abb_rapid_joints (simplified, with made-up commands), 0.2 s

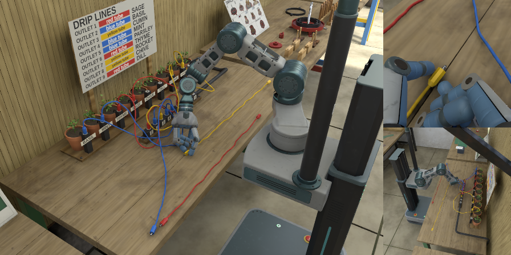R joints 64 -75 54 97 -48 32 47, 428 137 3, -30 59 -75, 92 -4 -40, 15, tips 0 -40 158, -17 0 122, 0 -6 144, 23 0 94. Torso joints 550. Base. Camera -217 1057 916, 45 -68 -58, -84 -54 -1
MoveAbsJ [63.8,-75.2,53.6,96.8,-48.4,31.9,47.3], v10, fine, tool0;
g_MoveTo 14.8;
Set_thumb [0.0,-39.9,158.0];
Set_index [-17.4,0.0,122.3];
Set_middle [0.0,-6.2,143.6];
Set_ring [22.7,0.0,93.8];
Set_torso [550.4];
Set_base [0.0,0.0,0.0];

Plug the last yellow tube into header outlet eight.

MoveAbsJ [63.7,-75.1,53.8,96.7,-48.5,31.9,47.3], v10, fine, tool0;
g_MoveTo 0.0;
Set_thumb [0.0,-32.0,160.0];
Set_index [-23.5,0.0,112.7];
Set_middle [0.0,-10.2,141.4];
Set_ring [23.6,0.0,98.4];
Set_base [0.1,0.0,0.0];
